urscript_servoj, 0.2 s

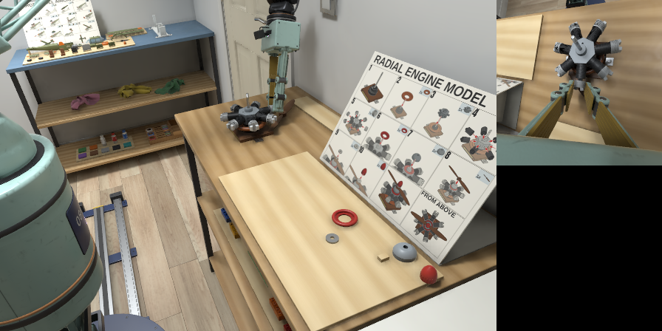R joints -25 56 86 -12 61 -145, 738 268 868, -28 -33 -90, -1 94 -34, 29. Torso joints 166. Camera 292 -753 1353, 26 80 -53, 93 -36 -9
servoj([-0.4416, 0.9790, 1.5063, -0.2033, 1.0729, -2.5277])
rq_move(213)
set_torso([0.166])

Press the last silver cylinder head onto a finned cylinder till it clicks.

servoj([-0.4416, 0.9794, 1.5042, -0.2022, 1.0760, -2.5283])
rq_move(218)
